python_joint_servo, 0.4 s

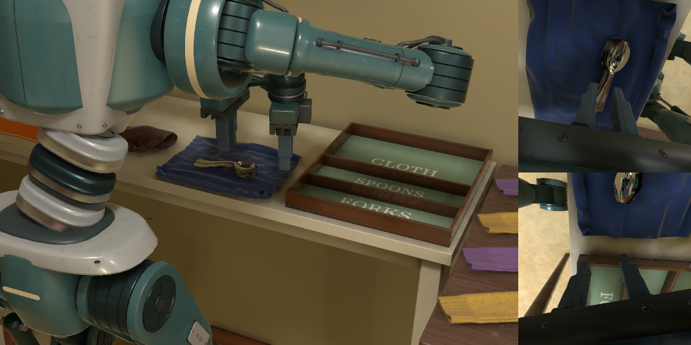R joints 63 62 -85 133 66 -84 -33, 320 -220 80, 5 -1 -100, 97 25 5, 39. L joints 79 0 -100 94 74 -81 3, 356 -87 70, 6 0 -100, -100 6 -6, 19. Torso joints 377. Base. Camera -886 -650 719, 82 33 -46, 38 -93 1
right.servo_j([1.108, 1.089, -1.481, 2.320, 1.147, -1.472, -0.584])
right.gripper.move(0.039)
left.servo_j([1.372, 0.001, -1.743, 1.641, 1.295, -1.422, 0.049])
left.gripper.move(0.019)
torso.move(0.377)
base.move(0.000, 0.000, 0.000)

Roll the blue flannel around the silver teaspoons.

right.servo_j([1.090, 1.068, -1.485, 2.345, 1.108, -1.483, -0.479])
left.servo_j([1.381, 0.111, -1.750, 1.802, 1.275, -1.431, 0.102])
left.gripper.move(0.027)
